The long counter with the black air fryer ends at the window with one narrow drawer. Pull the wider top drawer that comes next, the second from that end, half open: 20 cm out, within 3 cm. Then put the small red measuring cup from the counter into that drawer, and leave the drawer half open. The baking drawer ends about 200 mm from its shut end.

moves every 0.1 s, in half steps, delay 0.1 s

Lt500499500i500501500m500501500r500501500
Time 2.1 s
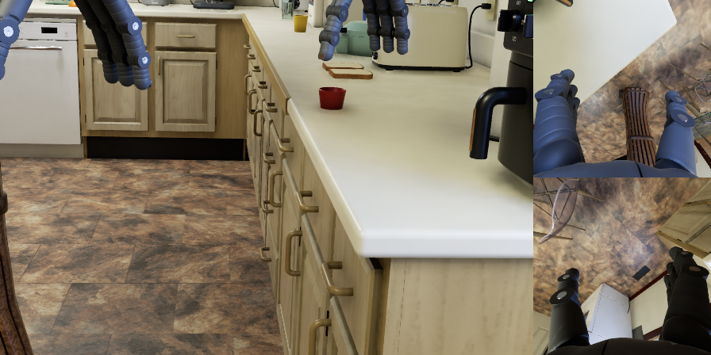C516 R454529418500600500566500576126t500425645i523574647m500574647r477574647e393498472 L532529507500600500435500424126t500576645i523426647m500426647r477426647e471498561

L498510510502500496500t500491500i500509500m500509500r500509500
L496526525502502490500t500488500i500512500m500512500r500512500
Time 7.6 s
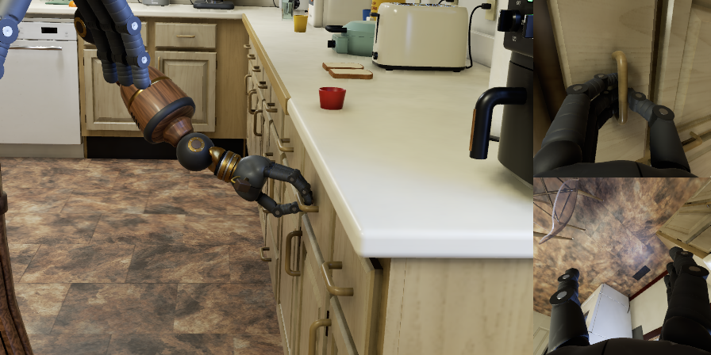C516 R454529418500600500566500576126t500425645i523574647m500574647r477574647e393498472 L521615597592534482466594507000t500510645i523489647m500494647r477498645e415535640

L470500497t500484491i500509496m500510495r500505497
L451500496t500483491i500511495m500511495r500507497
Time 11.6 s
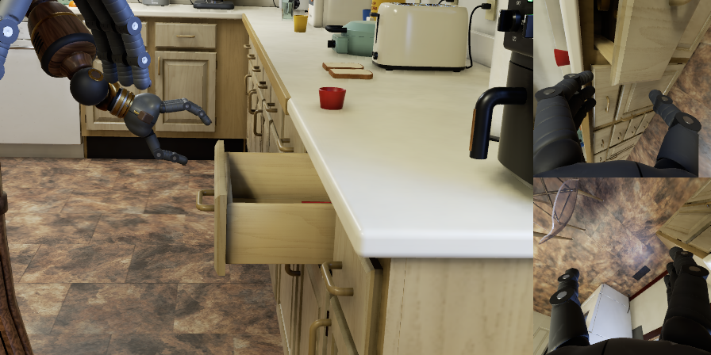C516 R454529418500600500566500576126t500425645i523574647m500574647r477574647e393498472 L464593636586547518455588485080t500550645i523452647m500452647r477452647e368505666

L550468584499468511500
L565466568501466513500
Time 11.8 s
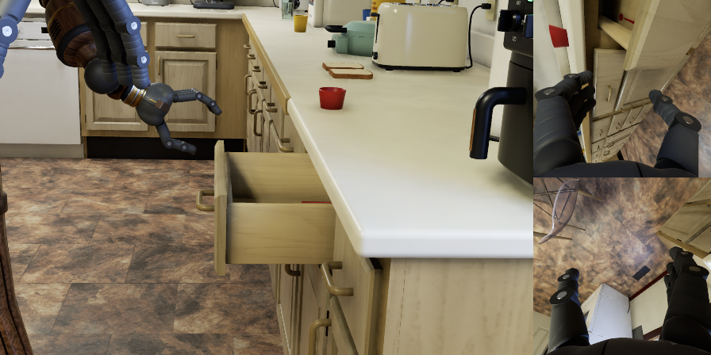C516 R454529418500600500566500576126t500425645i523574647m500574647r477574647e393498472 L468590646582550527454586480080t500550645i523452647m500452647r477452647e376502674

L576464550501466513500
L585464528499466514500
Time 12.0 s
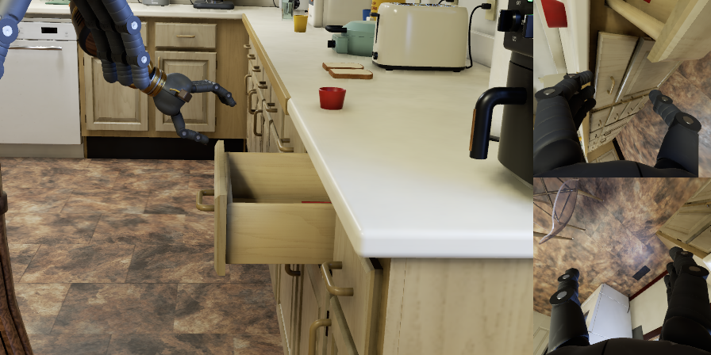C516 R454529418500600500566500576126t500425645i523574647m500574647r477574647e393498472 L475586654575554537452584474080t500550645i523452647m500452647r477452647e388499682

L592462509498464515500
L597456490496464517500
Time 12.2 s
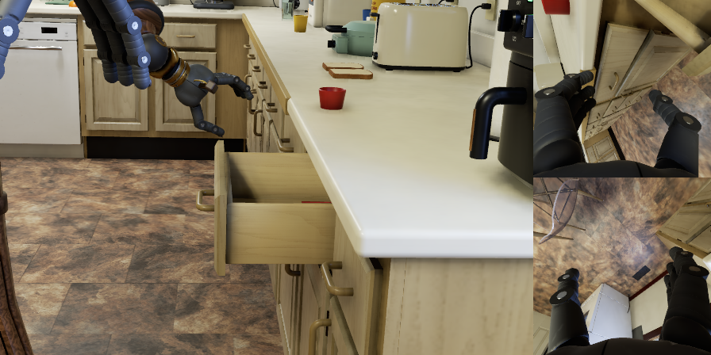C516 R454529418500600500566500576126t500425645i523574647m500574647r477574647e393498472 L484582656567559545451581467080t500550645i523452647m500452647r477452647e404496687

L599452481495466515500
L596448475494468517500
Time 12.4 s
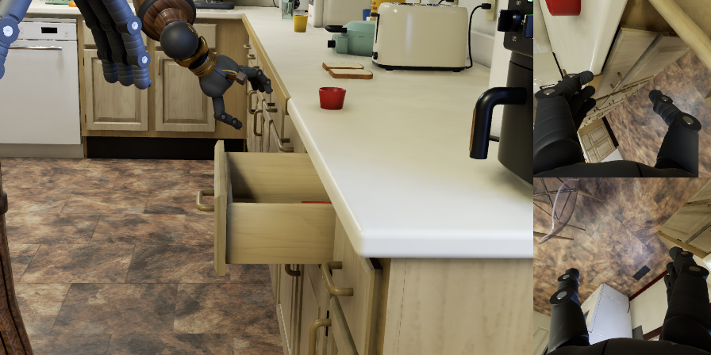C516 R454529418500600500566500576126t500425645i523574647m500574647r477574647e393498472 L495578655557564552451577459080t500550645i523452647m500452647r477452647e423494688

L591446472492468518500
L583444473491468517500
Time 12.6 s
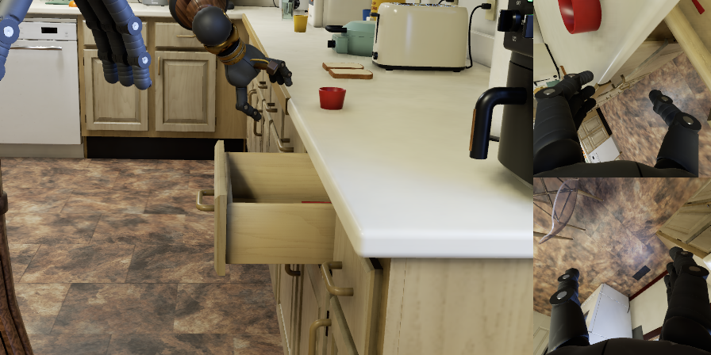C516 R455529418500600500566500576126t500425645i523574647m500574647r477574647e393498472 L505572652546569556451573451080t500550645i523452647m500452647r477452647e440491687

L576446477488468516500
L569452483484470515500
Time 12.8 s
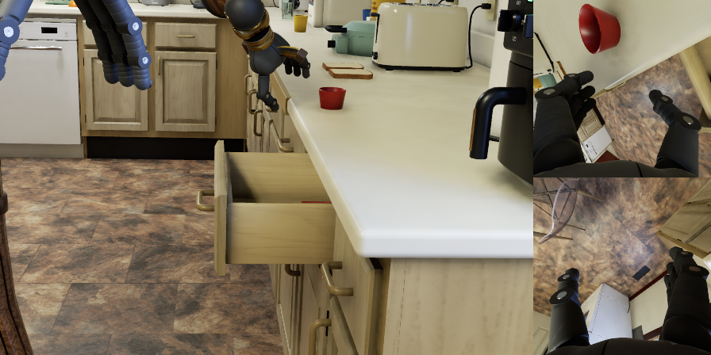C516 R455529418500600500566500576126t500425645i523574647m500574647r477574647e393498472 L514566649535573558454568443080t500550645i523452647m500452647r477452647e452487683

L561460487481472515500
L556470493480472513500
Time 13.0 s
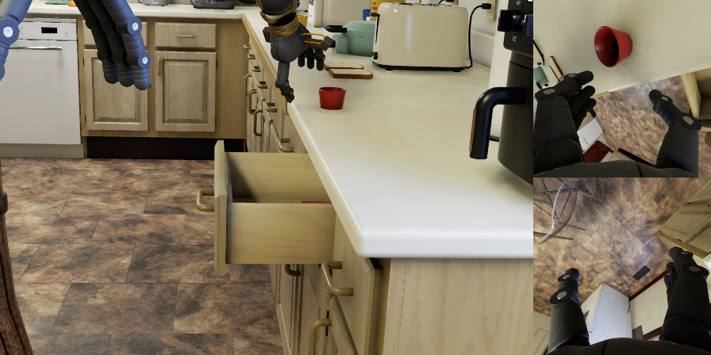C516 R454529418500600500566500576126t500425645i523574647m500574647r477574647e393498472 L521561648524579557457561434080t500550645i523452647m500452647r477452647e460482680

L550476498480474513500
L544482503478474512500
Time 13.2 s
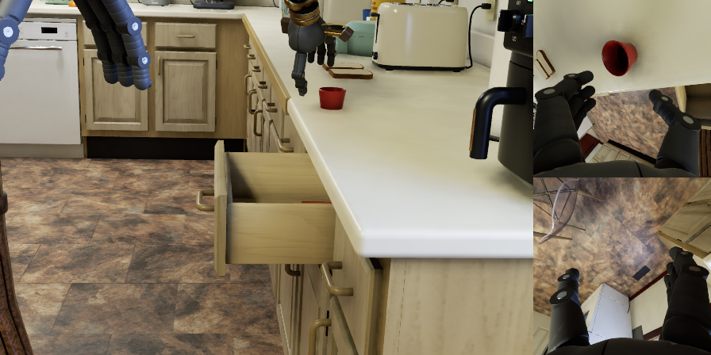C516 R454529418500600500566500576126t500425645i523574647m500574647r477574647e393498472 L527558647514584552462553425080t500550645i523452647m500452647r477452647e465480678

L539488507477474510500
L535494512476476509500
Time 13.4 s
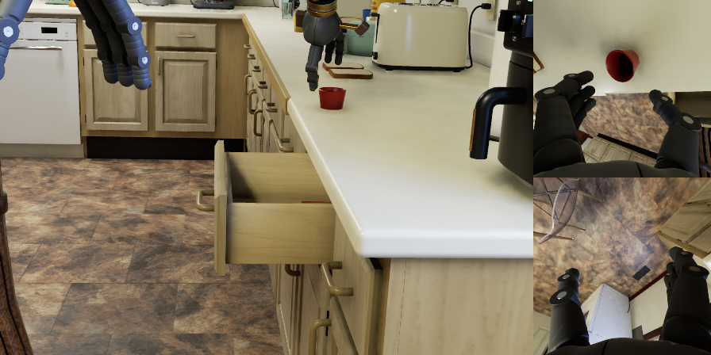C516 R454529418500600500566500576126t500425645i523574647m500574647r477574647e393498472 L531557647505589546467545417080t500550645i523452647m500452647r477452647e468478676

L531498513476476509500
L525502512477478507500
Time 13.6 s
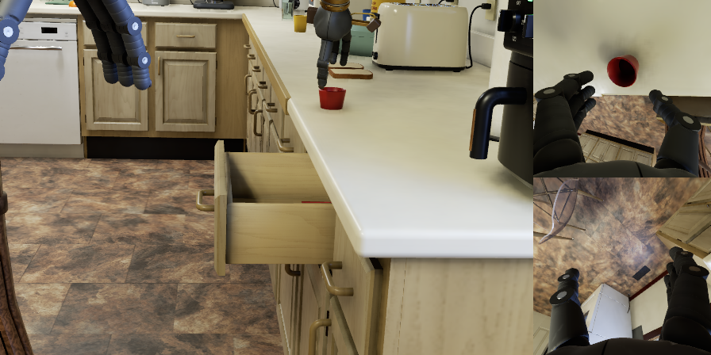C516 R454529418500600500566500576126t500425645i523574647m500574647r477574647e393498472 L535556649498593538474536410080t500550645i523452647m500452647r477452647e470477676

L518506511478480506500
L511506509483484505500
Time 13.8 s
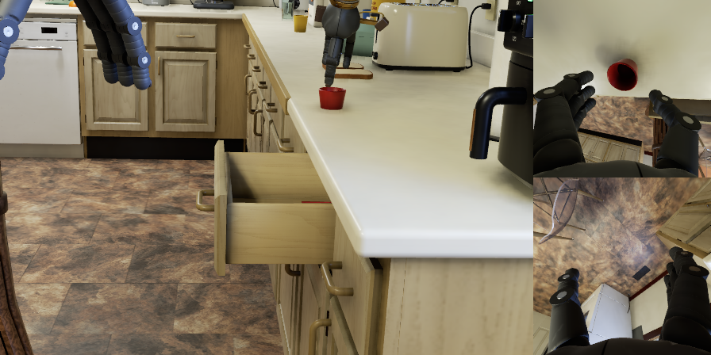C516 R454529418500600500566500576126t500425645i523574647m500574647r477574647e393498472 L537557650492595529481527406080t500550645i523452647m500452647r477452647e471477675

L505506506487488504500
L503502503
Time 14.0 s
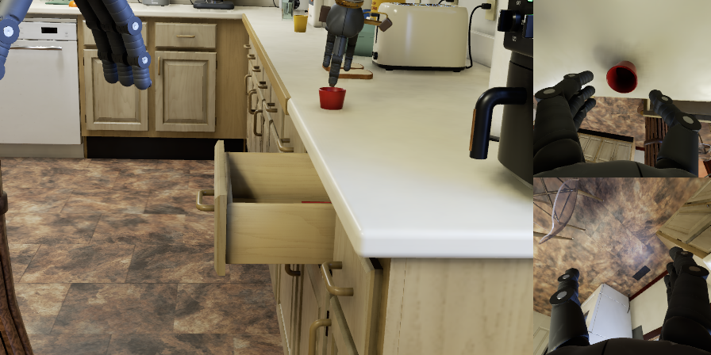C516 R454529418500600500566500576126t500425645i523574647m500574647r477574647e393498472 L538558650489597522486521403080t500550645i523452647m500452647r477452647e471476674

hold
L500500500500500500500
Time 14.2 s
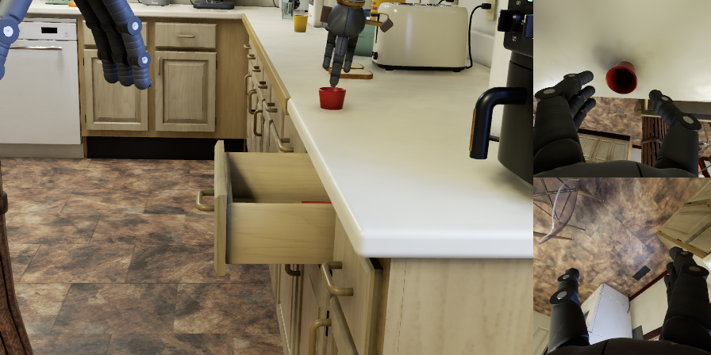C516 R454529418500600500566500576126t500425645i523574647m500574647r477574647e393498472 L538558651488597520487519403080t500550645i523452647m500452647r477452647e471477674

hold
hold
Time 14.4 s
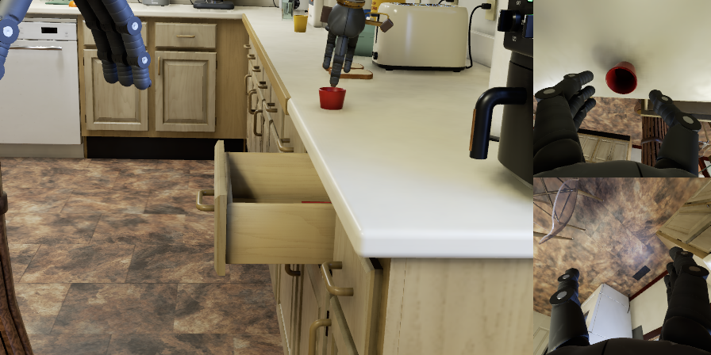C516 R454529418500600500566500576126t500425645i523574647m500574647r477574647e393498472 L538558650488597520487519403080t500550645i523452647m500452647r477452647e471477674

L495520507t500495500i500504500m500504500r500504500
L492542512t500494500i500505500m500505500r500505500
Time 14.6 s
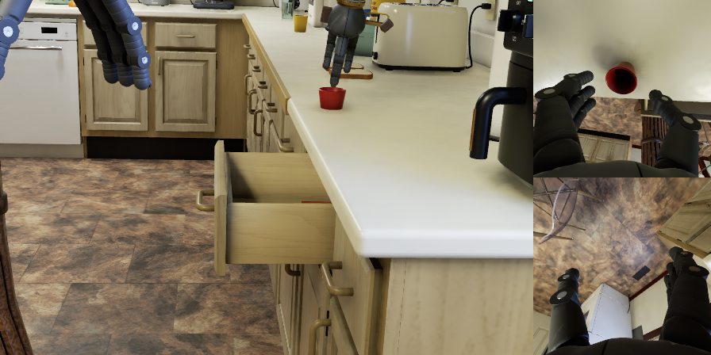C516 R454529418500600500566500576126t500425645i523574647m500574647r477574647e393498472 L539559651488597520487519403080t500550645i523452647m500452647r477452647e471477674

L491550514t500495500i500505500
L492544512i500505500m500505500r500505500
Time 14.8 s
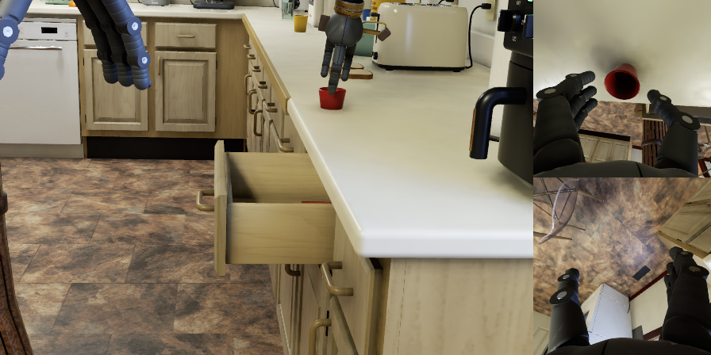C516 R454529418500600500566500576126t500425645i523574647m500574647r477574647e393498472 L538564652488597520487519403074t500546645i523455647m500455647r477455647e470481674

L495536510t500498500i500505500m500505500r500505500
L497526506i500505500m500505500r500505500
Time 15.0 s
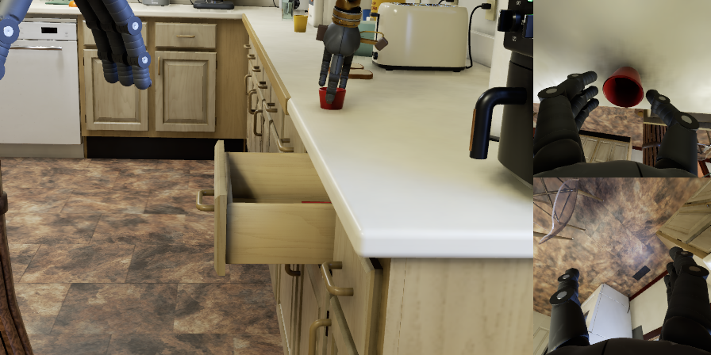C516 R454529418500600500566500576126t500425645i523574647m500574647r477574647e393498472 L537569653488597520487519403070t500545645i523457647m500457647r477457647e468485673

L499512501t500495500i500505500m500505500r500505500
Li500505500m500505500r500505500
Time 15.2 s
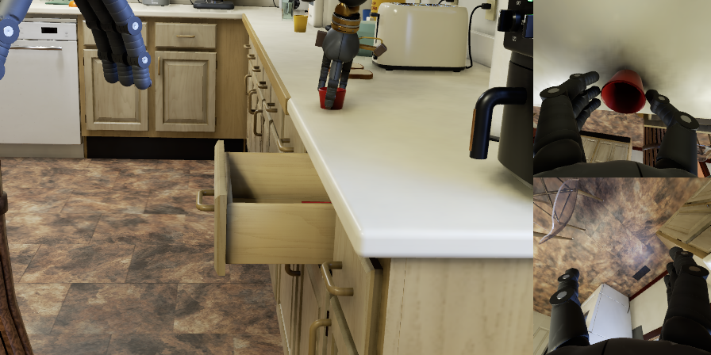C516 R454529418500600500566500576126t500425645i523574647m500574647r477574647e393498472 L537572654488597520487519403067t500545645i523460647m500460647r477460647e468487672

Lt500495500i500505500m500505500r500505500
Lt500495500i500505500m500505500r500505500
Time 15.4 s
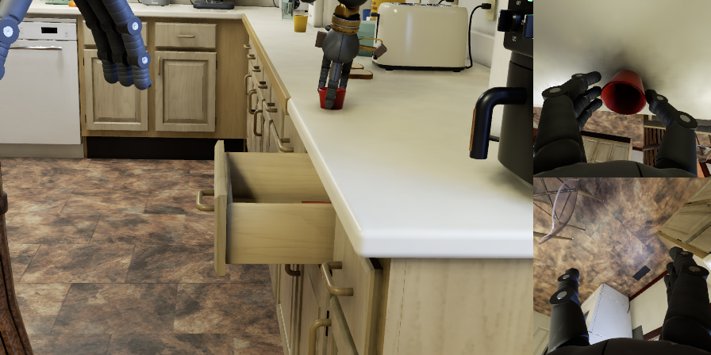C516 R454529418500600500566500576126t500425645i523574647m500574647r477574647e393498472 L537572654488597520487519403061t500542645i523463647m500463647r477463647e468488672

Lt500495500i500505500m500505500r500505500
Lt500495500i500505500m500505500r500505500
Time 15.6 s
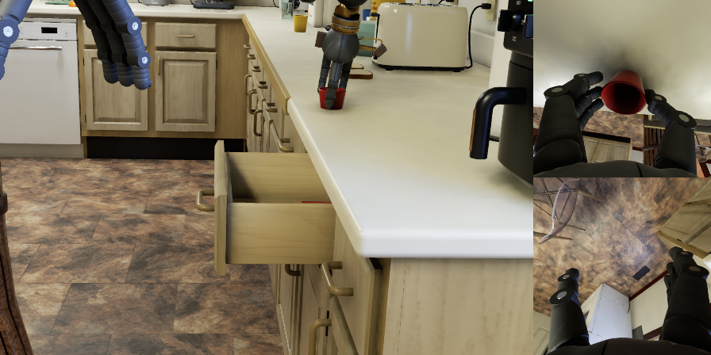C516 R454529418500600500566500576126t500425645i523574647m500574647r477574647e393498472 L537572654488597520487519403056t500539645i523465647m500466647r477465647e468488672

Lt500495500i500505500m500505500r500505500
Lt500499500i500505500m500505500r500505500
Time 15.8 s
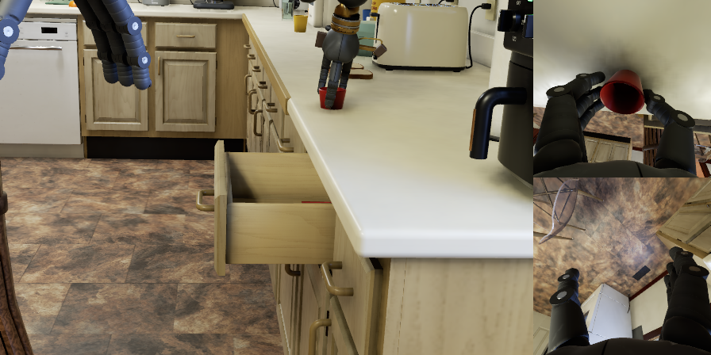C516 R454529418500600500566500576126t500425645i523574647m500574647r477574647e393498472 L537572654488597520487519403052t500537645i523468647m500468647r477468647e468488672

Li500505500m500500499r500505500
Lt500501500i500505500r500506500
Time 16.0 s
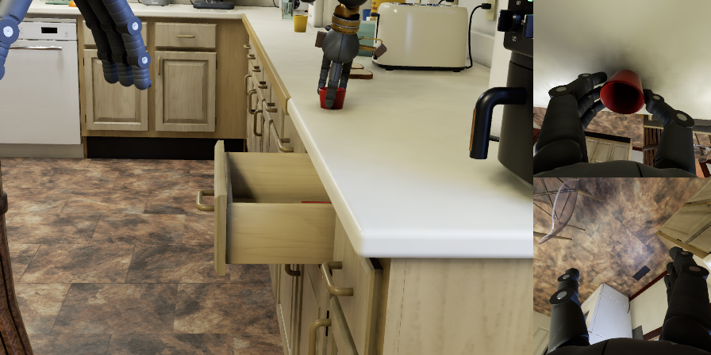C516 R454529418500600500566500576126t500425645i523574647m500574647r477574647e393498472 L537571654488597520487519403051t500537645i523471647m500469647r477471647e468488672

Li500505500r500506500
L499490501i500505500r500505500
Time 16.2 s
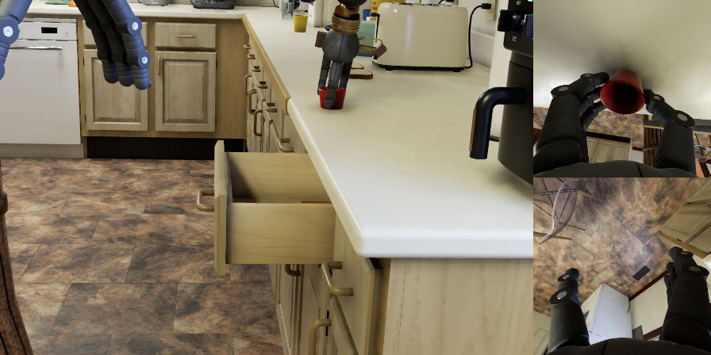C516 R454529418500600500566500576126t500425645i523574647m500574647r477574647e393498472 L537571654488597520487519403052t500537645i523473647m500468646r477474647e468488672

L499476501i500502500r500506500
L500464500i500500499m500499501r500506500
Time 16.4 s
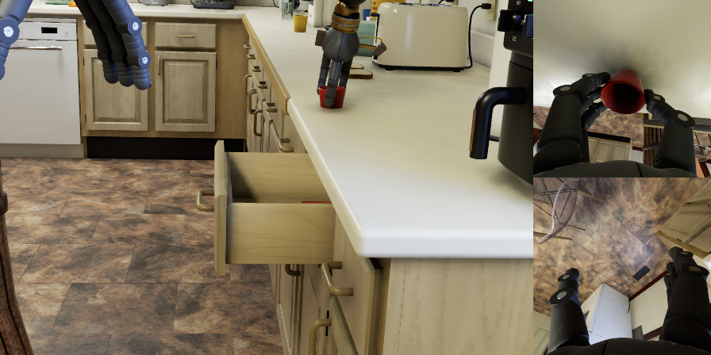C516 R454529418500600500566500576126t500425645i523574647m500574647r477574647e393498472 L537570654488597521487519403053t500538645i523475647m500468646r477477647e468487672

L499462496500502500500i500499500r500506500
L495470486501510501500r500506500
